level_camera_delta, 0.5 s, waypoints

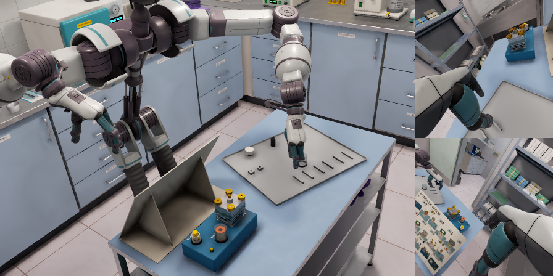R -362 611 1003, 0 100 1, 93 0 -37, 119, tips 21 -14 152, 30 130 154, 6 130 155. L 247 954 1332, 0 100 -1, -7 1 100, 33, tips 21 -21 153, 21 -94 154, 9 -55 92. Base. Camera 1075, -5 53 85, 100 8 0

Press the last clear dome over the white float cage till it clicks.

R500500500500500500500t500500500i500500500m500500500 L558537621501502500500t500500500i500499500m500500499 B500500500
